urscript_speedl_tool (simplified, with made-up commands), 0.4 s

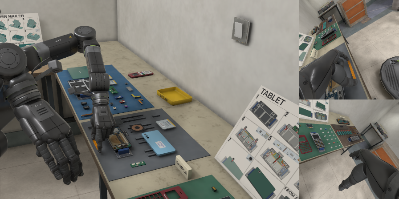R -184 394 536, 0 100 0, 82 1 -58, 96, tips 15 -12 123, 21 106 124, 4 106 125, -13 107 122, -28 104 102. L -180 619 963, -16 99 -7, -40 0 91, 49, tips 15 -4 124, 15 -91 125, 6 -45 62, -10 -42 56, -22 -42 51. Base. Camera 647, 1 42 91, 100 -2 0

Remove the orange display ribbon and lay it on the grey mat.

right: speedl(in_tool([0.000, 0.001, 0.000, 0.00, 0.00, 0.00]), a=5)
right: rq_move(0)
right: set_thumb([0.000, 0.000, 0.000])
right: set_index([0.000, 0.000, 0.000])
right: set_middle([0.000, 0.000, 0.000])
right: set_ring([0.000, 0.000, 0.000])
right: set_little([0.000, 0.000, 0.000])
left: speedl(in_tool([-0.003, 0.000, 0.019, 0.00, 0.00, 0.00]), a=5)
left: rq_move(166)
left: set_thumb([0.000, 0.000, 0.000])
left: set_index([0.000, 0.000, 0.000])
left: set_middle([0.000, 0.000, 0.000])
left: set_ring([0.000, 0.000, 0.000])
left: set_little([0.000, 0.000, 0.000])
set_base([0.000, 0.000, 0.000])
